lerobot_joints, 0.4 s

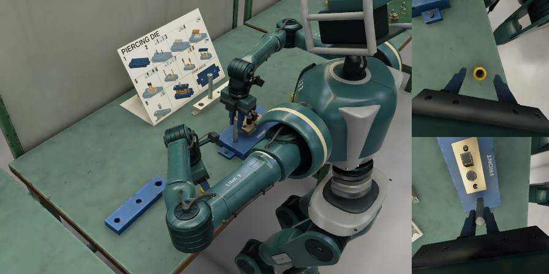R joints 84 12 -88 110 -95 92 8, 339 25 934, 0 0 -100, -100 1 0, 20. L joints 74 89 -84 134 -78 78 -78, 261 278 917, -17 -29 -94, -86 51 0, 63. Torso joints 385. Base. Camera -256 884 1834, 47 -56 -68, -76 -65 0
{"right_j1.pos": 84.3, "right_j2.pos": 12.2, "right_j3.pos": -88.1, "right_j4.pos": 109.6, "right_j5.pos": -95.2, "right_j6.pos": 92.4, "right_j7.pos": 7.9, "right_grip.pos": 18, "left_j1.pos": 73.5, "left_j2.pos": 88.8, "left_j3.pos": -84.3, "left_j4.pos": 134.3, "left_j5.pos": -78.4, "left_j6.pos": 77.7, "left_j7.pos": -78.0, "left_grip.pos": 57, "t1.pos": 385.3, "forward.pos": 0.0, "left.pos": 0.0, "turn_left.pos": 0.0}

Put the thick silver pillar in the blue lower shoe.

{"right_j1.pos": 84.1, "right_j2.pos": 12.2, "right_j3.pos": -88.4, "right_j4.pos": 109.6, "right_j5.pos": -95.6, "right_j6.pos": 92.2, "right_j7.pos": 8.0, "right_grip.pos": 38, "left_j1.pos": 73.6, "left_j2.pos": 88.8, "left_j3.pos": -84.3, "left_j4.pos": 134.3, "left_j5.pos": -78.4, "left_j6.pos": 77.8, "left_j7.pos": -78.0, "left_grip.pos": 57, "t1.pos": 385.0, "forward.pos": -0.2, "left.pos": 0.0, "turn_left.pos": 0.0}
